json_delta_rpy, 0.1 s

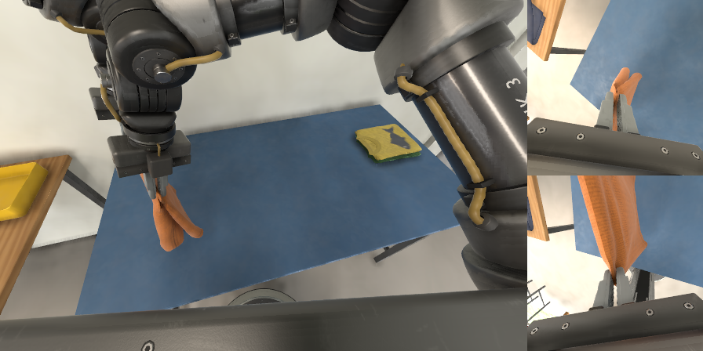R 346 197 1120, -19 28 -94, 52 -78 -34, 7. L 494 296 1119, -20 28 -94, 52 -78 -34, 8. Base. Head -3 53. Camera 124 -4 1446, 61 -3 -80, -5 -100 0

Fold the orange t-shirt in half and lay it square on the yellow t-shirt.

{"right": {"position": {"x": -2.7, "y": 5.8, "z": -0.3}, "rotation": {"roll": 0.4, "pitch": 0.6, "yaw": 0.5}}, "left": {"position": {"x": -3.9, "y": 7.5, "z": -0.4}, "rotation": {"roll": 0.5, "pitch": 0.3, "yaw": 0.9}, "grip": 0.06}}
